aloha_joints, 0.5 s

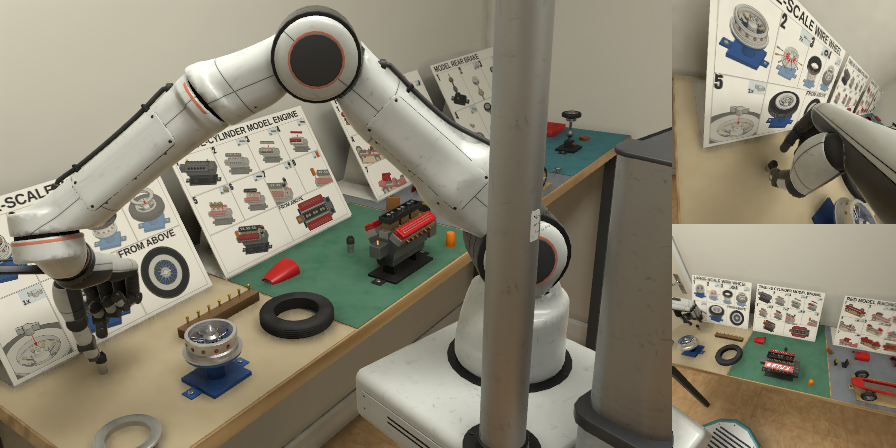R joints -55 37 88 -68 75 95, 545 427 66, 6 -3 -100, 82 -57 7, 19, tips 22 38 177, 22 96 178, 9 61 106, -14 57 94, -30 56 85. Torso joints 527. Base. Camera -469 675 641, 75 -54 -38, -60 -80 -5
[-0.957, 0.652, 1.541, -1.192, 1.300, 1.651, 0.14, 0.022, 0.038, 0.177, 0.022, 0.096, 0.178, 0.009, 0.061, 0.106, -0.014, 0.057, 0.094, -0.030, 0.056, 0.085, 0.527, 0.000, 0.000, 0.000]

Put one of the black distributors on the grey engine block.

[-0.957, 0.692, 1.555, -1.198, 1.254, 1.714, 0.04, 0.022, 0.050, 0.174, 0.023, 0.084, 0.176, 0.009, 0.061, 0.102, -0.014, 0.058, 0.091, -0.030, 0.056, 0.082, 0.527, 0.000, 0.000, 0.000]
